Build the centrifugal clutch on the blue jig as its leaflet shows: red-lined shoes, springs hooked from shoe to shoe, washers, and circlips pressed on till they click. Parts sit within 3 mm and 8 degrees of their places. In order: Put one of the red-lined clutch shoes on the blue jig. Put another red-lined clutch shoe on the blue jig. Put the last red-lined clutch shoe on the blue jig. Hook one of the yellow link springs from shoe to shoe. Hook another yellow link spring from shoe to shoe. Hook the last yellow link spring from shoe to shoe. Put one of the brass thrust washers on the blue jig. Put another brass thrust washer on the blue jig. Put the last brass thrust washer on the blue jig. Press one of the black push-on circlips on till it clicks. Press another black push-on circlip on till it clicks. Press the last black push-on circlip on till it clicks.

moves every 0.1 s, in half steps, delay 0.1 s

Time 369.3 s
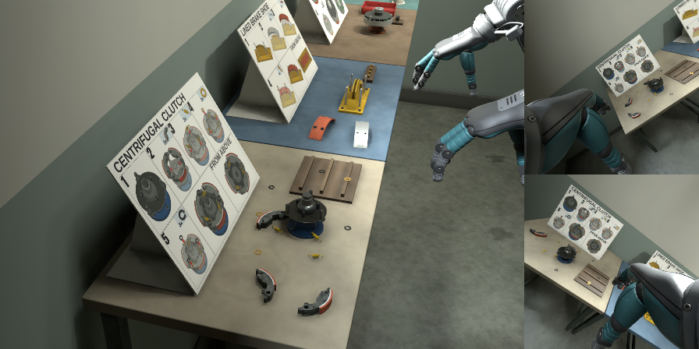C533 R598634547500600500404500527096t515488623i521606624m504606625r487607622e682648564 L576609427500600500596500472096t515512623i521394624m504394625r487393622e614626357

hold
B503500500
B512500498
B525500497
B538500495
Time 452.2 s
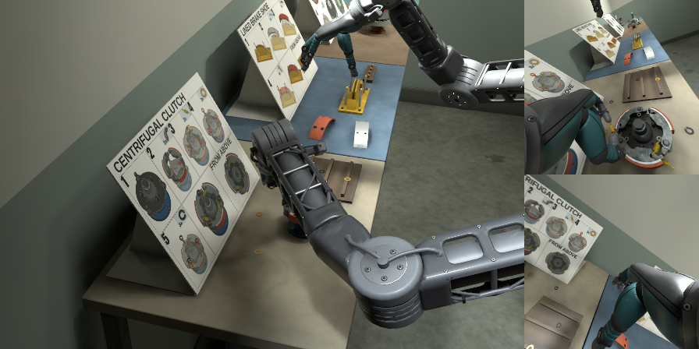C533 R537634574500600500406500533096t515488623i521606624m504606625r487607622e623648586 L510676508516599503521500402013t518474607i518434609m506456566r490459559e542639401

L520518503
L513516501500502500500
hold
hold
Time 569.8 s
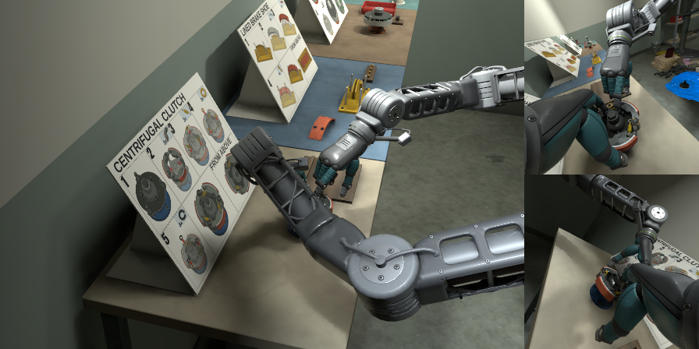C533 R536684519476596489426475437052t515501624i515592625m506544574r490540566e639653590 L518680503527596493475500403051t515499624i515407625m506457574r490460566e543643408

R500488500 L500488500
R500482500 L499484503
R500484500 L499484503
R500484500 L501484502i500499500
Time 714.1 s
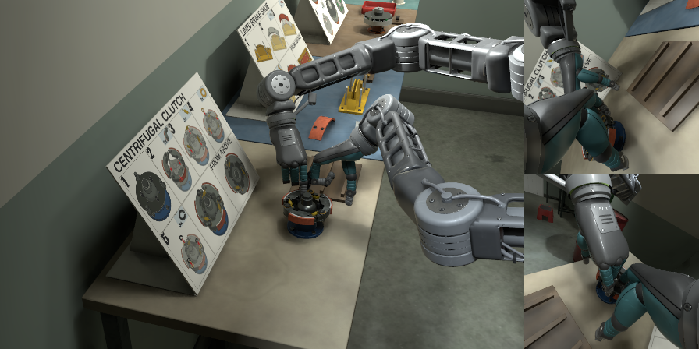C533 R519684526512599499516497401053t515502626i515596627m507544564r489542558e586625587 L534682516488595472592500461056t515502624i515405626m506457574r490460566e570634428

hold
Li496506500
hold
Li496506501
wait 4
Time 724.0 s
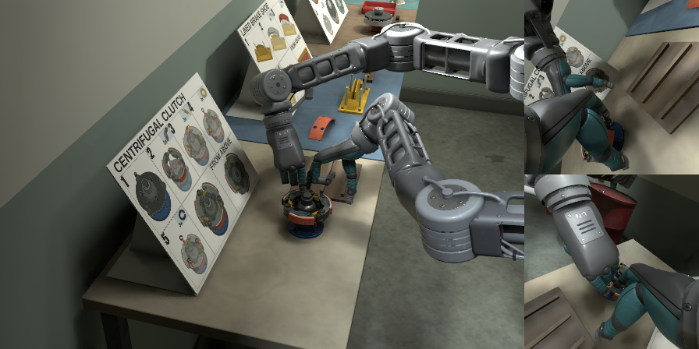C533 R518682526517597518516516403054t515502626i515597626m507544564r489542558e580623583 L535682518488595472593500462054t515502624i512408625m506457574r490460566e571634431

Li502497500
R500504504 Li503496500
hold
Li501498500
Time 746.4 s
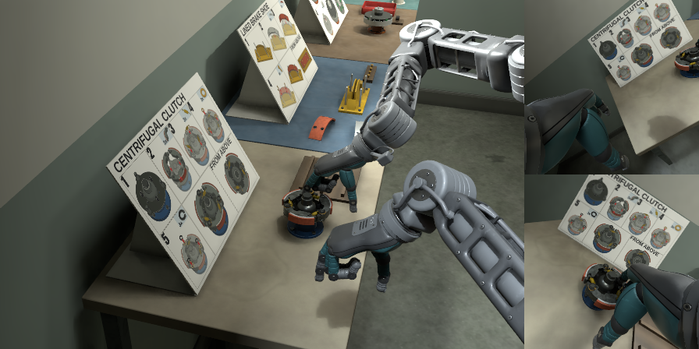C533 R534684511497600493403498524065t515492624i515602624m507543574r490540566e595626593 L533658424500600500597500477056t515502624i515405626m506457574r490460566e593619334

R500496500496500488500i500492502
Ri500491502
Ri501491502
hold
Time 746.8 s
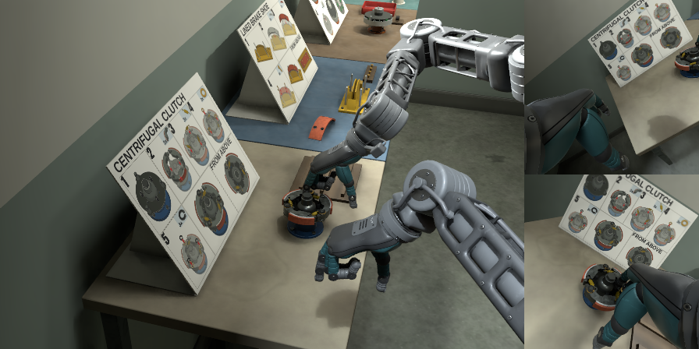C533 R534683511503600491403505524063t515492624i515597626m507543574r490540566e595624593 L533658424500600500597500477056t515502624i515405626m506456574r490460566e593619334

Ri501493502
hold
Ri500493501
Ri500494501
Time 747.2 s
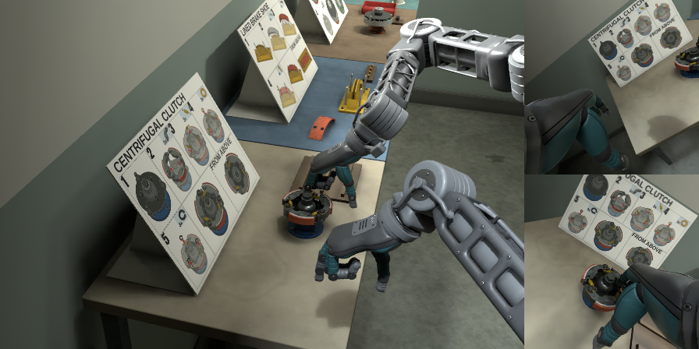C533 R534683511503600491403505524062t515492624i515596627m507543574r490540566e595624593 L533658424500600500597500477056t515502624i515405626m506456574r490460566e593619334

R504504498i500495501
hold
R502504498
R500504500500500502500i500496500
R498506500502500502500i500497500
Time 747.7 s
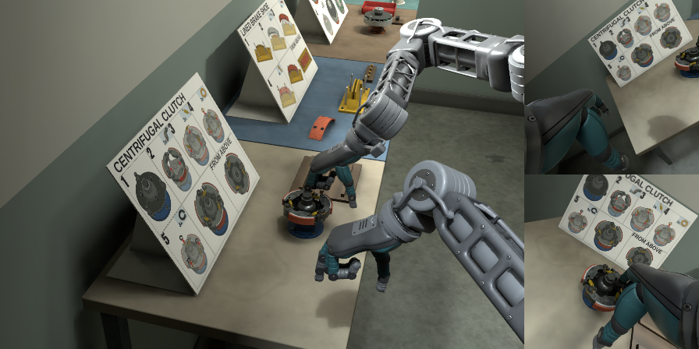C533 R533682511503600491403505524062t515492624i515595627m507543574r490540566e595624593 L533658424500600500597500477056t515502624i515405626m506457574r490460566e593619334

R498506500502500502500i500499500
hold
R498506500500500500500i501501500
hold
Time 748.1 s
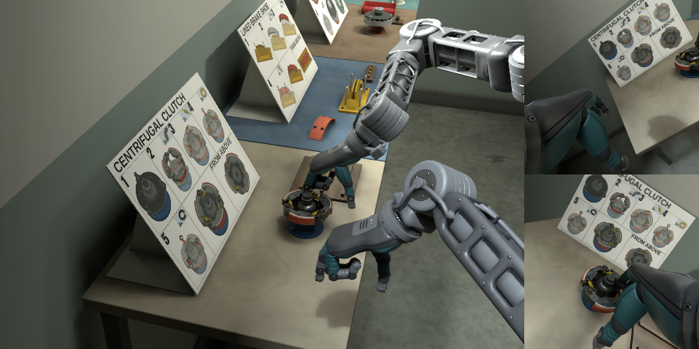C533 R533683511501600492403503524061t515492624i515593627m507543574r490540566e594625593 L533658424500600500597500477056t515502624i515405626m506456574r490460566e593619334

Ri501502500
R500504500
Ri501503499
Ri500503499
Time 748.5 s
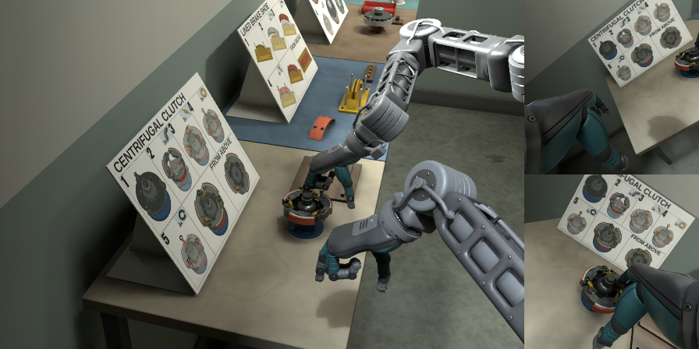C533 R533683511500600492403502524061t515492624i515593627m507543574r490540566e595625593 L533658424500600500597500477056t515502624i515405626m506456574r490460566e593619334

Ri500503499
Ri500503500
hold
R500504500500500500500
R500506500500500506500
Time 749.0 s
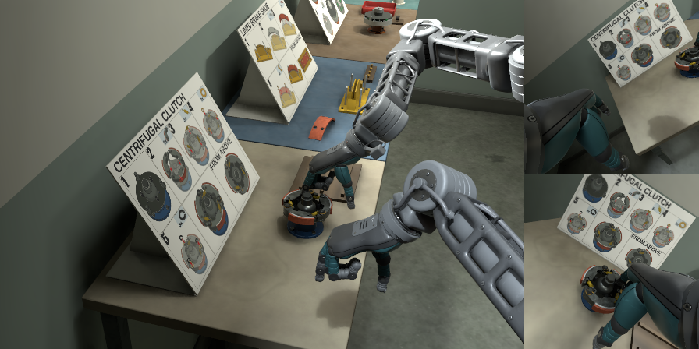C533 R533683511501600492403503524062t515492624i515596626m507543574r490540566e595625593 L533658424500600500597500477056t515502624i515405626m506456574r490460566e593619334

R500508500500500512500
R502510500500500514500i500502499
R500508502500500514500
R500508502500500510500i500503499
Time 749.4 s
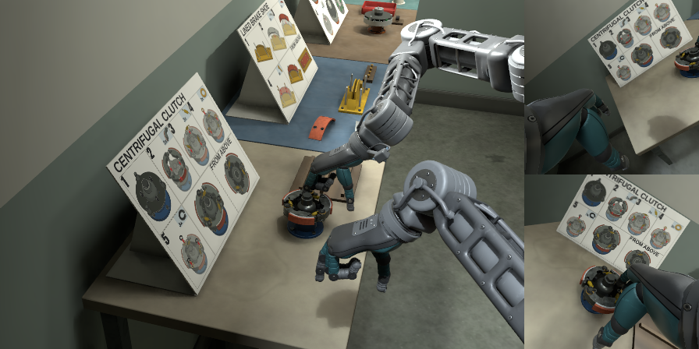C533 R532684511494599492403496524062t515492624i515595626m507543574r490540566e596625593 L533658424500600500597500477056t515502624i515405626m506457574r490460566e593619334

R500506502498502508500
Ri500501500
hold
hold
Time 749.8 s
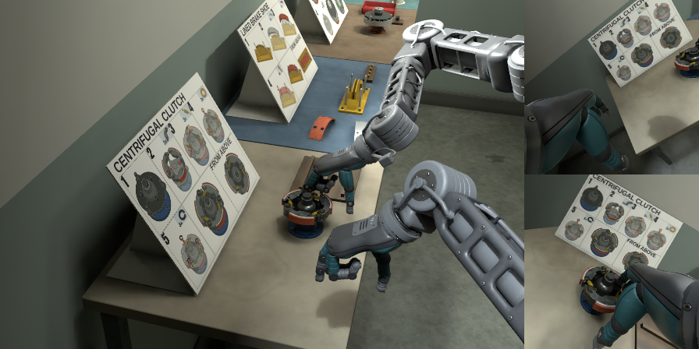C533 R532685511487599491404490525063t515492624i516597626m507543574r490540566e597626594 L533658424500600500597500477056t515502624i515405626m506457574r490460566e593619334

Ri499500500
hold
Ri500499500
hold
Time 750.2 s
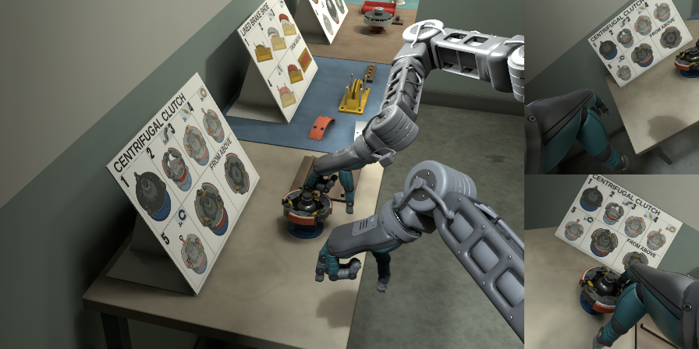C533 R532685511487599491404490525062t515492624i515596626m507543574r490540566e597626594 L533658424500600500597500477056t515502624i515405626m506457574r490460566e593619334

hold
hold
Ri499499500
R500500500502500496500
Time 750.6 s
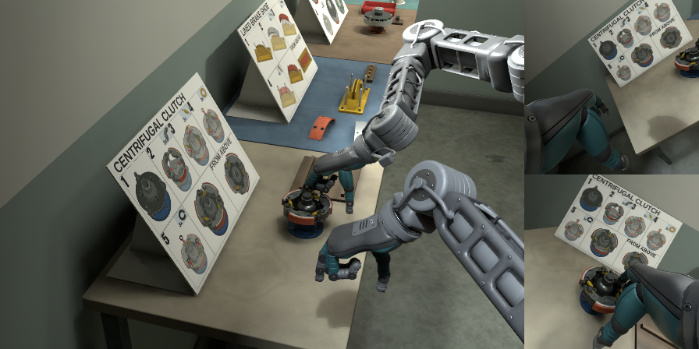C533 R532685511487599491404490525062t515492624i516596626m507543574r490540566e597626594 L533658424500600500597500477056t515502624i515405626m506456574r490460566e593619334

R500498502502500492500
R500498502502500490500i499498501
R502498504500500492500i500497501
R502500504500500494500
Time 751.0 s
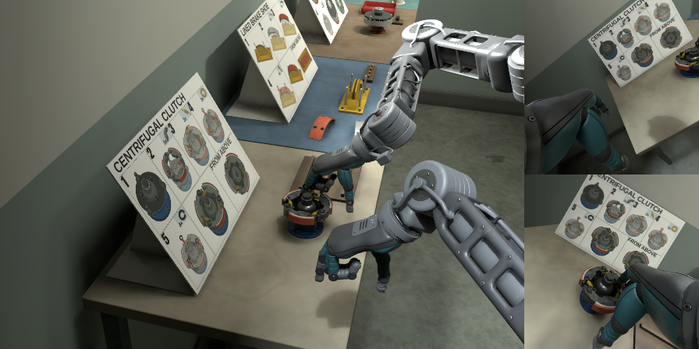C533 R532684511491599492403493524062t515492624i515596626m507543574r490540566e596626593 L533658424500600500597500477056t515502624i515405626m506457574r490460566e593619334

R502502506i499497500
Ri499498500
R504502504i498499500
R504502506
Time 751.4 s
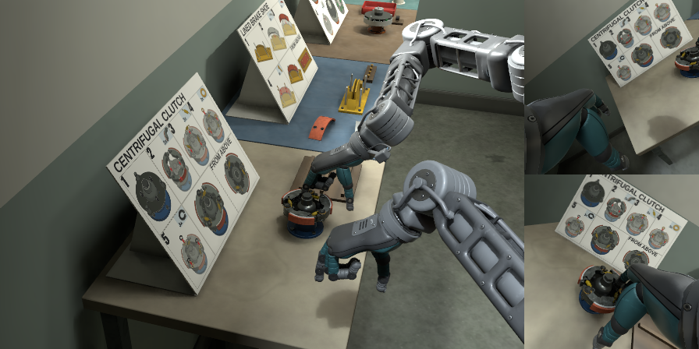C533 R532684512493599492403495524062t515492624i516595626m507543574r490540566e597625594 L533658424500600500597500477056t515502624i515405626m506457574r490460566e593619334

R504502506i498498500
hold
R502502506
Ri497498500
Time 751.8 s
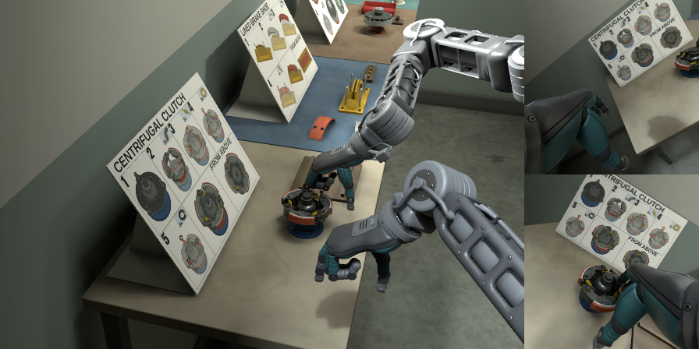C533 R533684512493599492403495524062t515492624i516596626m507543574r490540566e597625594 L533658423500600500597500477056t515502624i515405626m506457574r490460566e593619334

hold
Ri497497500
hold
Ri496497500
hold
Ri496497500
R502502504502508500500i496496500
R500504498508520500500e465510479
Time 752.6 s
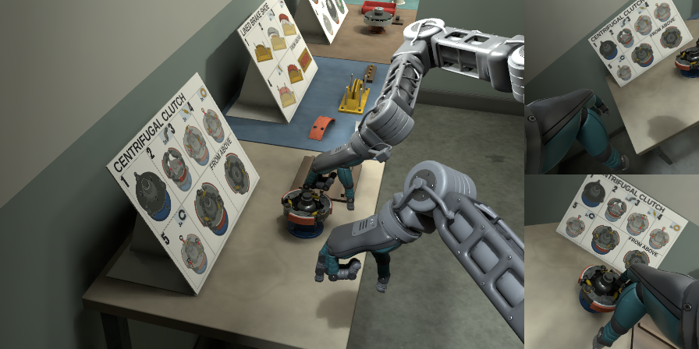C533 R533684512493599492403495523062t515492624i516595626m507543574r490540566e598625594 L533658423500600500597500477056t515502624i515405626m506457574r490460566e593619334

R500506492512532500500
R498506490512536500500i496496500
R500506492510532500500
hold
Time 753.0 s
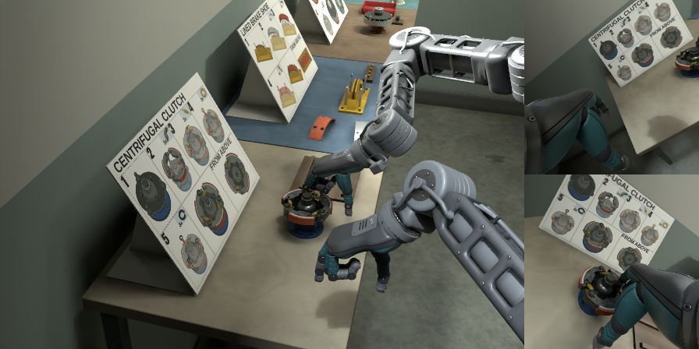C533 R532684510491600500409492541061t515492624i515593626m507543574r490540566e588628588 L533657423500600500597500477056t515502624i515405626m506456574r490460566e593619334

R504504504502506500500i497497500
R504500506498496500500i497496501
R504498506496490500500
R504496506496488502500
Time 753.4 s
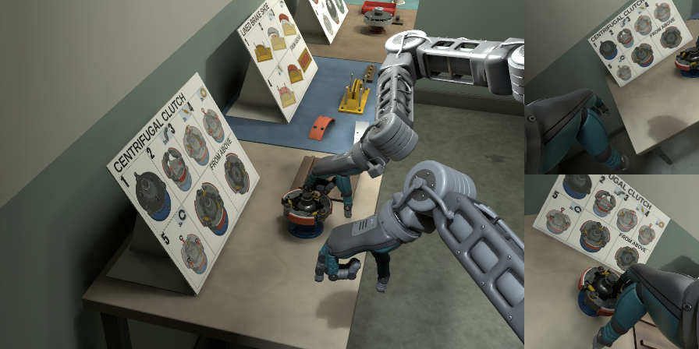C533 R532684509490600500410491542061t515492624i514592627m507543574r490540566e586630586 L533658423500600500597500477056t515502624i515405626m506457574r490460566e593619334

R504496504496490504500i499498500
R504492502i499499500
R504486502i499501499
R502480502i499502499
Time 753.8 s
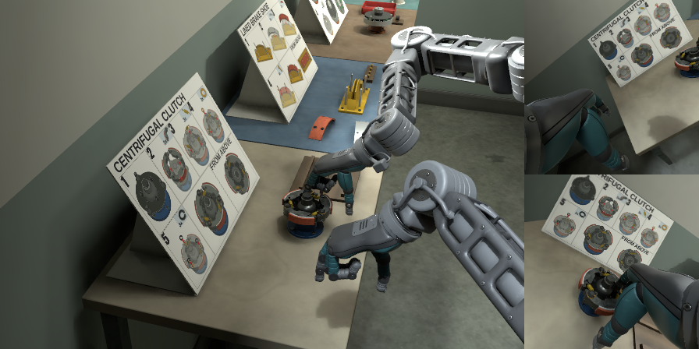C533 R532683510489599498407491537061t515492624i514592627m507543574r490540566e589628589 L533658424500600500597500477056t515502624i515405626m506457574r490460566e593619334

R500476504i500502499
R502472506i500502500e502482506
R504472512
R505472520498506502500i501504499
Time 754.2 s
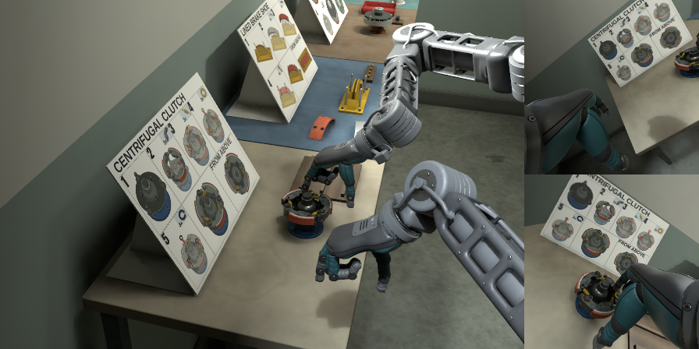C533 R532678511489599498408490537062t515492624i514595626m507543574r490540566e590626589 L533658424500600500597500477056t515502624i515405626m506457574r490460566e593619334

R507478530494510502500i501505499
R509484538492512502500i501506499
R509492536492512502500
hold
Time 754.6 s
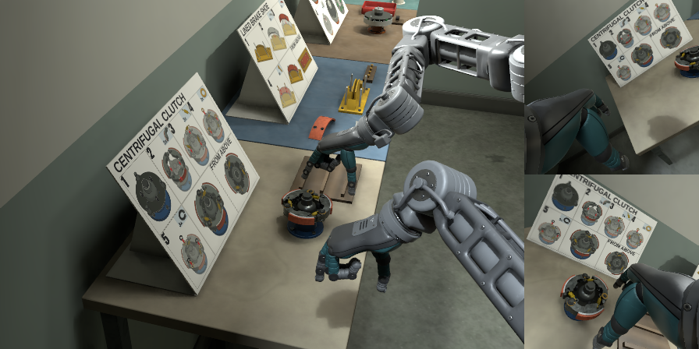C533 R534674517487599494410491544065t515492624i515601625m507543574r490540566e596623593 L533658424500600500597500477056t515502624i515405626m506457574r490460566e593619334

R500500504
hold
hold
R496496514488506498500t500512500i500490500
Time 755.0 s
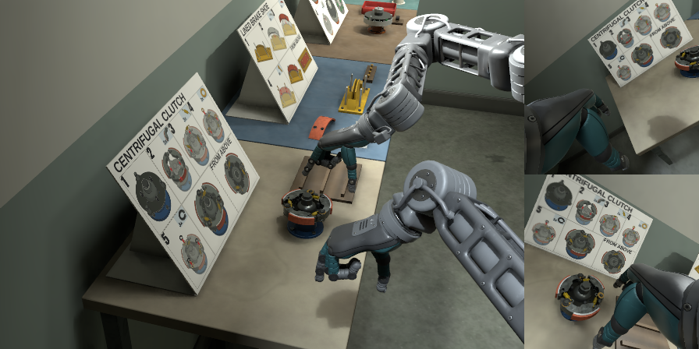C533 R534674518487599493411491545065t515492624i515601625m507543574r490540566e598622595 L533658424500600500597500477056t515502624i515405626m506456574r490460566e593619334

R491494526476514493500t500513500i500489500
R487494536468520491500t500512500i500490500
R485494538464520489500t500512500i500490500
R483492540462520487500t500513500i500488500
